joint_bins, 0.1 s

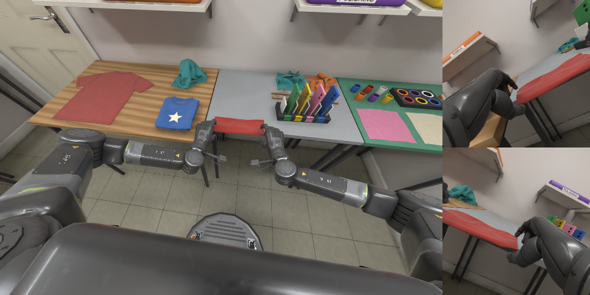R joints 48 44 -87 108 -44 -56 116, 522 -107 23, 67 27 -69, 71 0 70, 27, tips 15 18 124, 15 76 125, 7 44 74, -10 40 66, -21 39 59. L joints 63 39 -106 109 -35 -73 117, 521 106 23, 69 -14 -71, -72 0 -69, 27, tips 15 -18 124, 15 -76 126, 7 -44 74, -10 -40 66, -21 -40 59. Torso joints 261. Base. Head 8 54. Camera 96 10 556, 53 8 -85, 14 -99 -1

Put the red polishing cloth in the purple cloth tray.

127 126 128 122 123 130 133 72 128 128 128 128 128 128 128 128 128 128 128 128 128 128 128 127 126 127 122 126 130 132 71 128 128 128 128 128 128 128 128 128 128 128 128 128 128 128 128 128 128 128 128 128
